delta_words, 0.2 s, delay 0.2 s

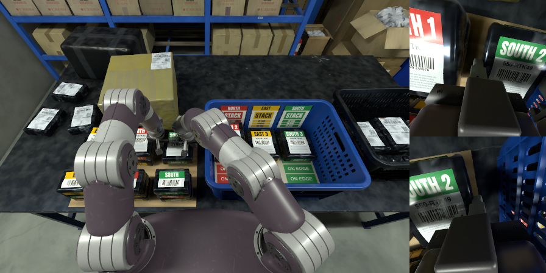R -52 813 510, 18 96 20, 98 -19 2, 0. L -217 806 514, -6 98 21, 100 6 1, 0. Base. Head 0 55. Camera 895, 0 82 57, 100 0 0

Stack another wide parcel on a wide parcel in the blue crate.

R right 7 up 104 near 8 tipaway 0 L right 20 up 102 near 9 tipaway 0 B500500500
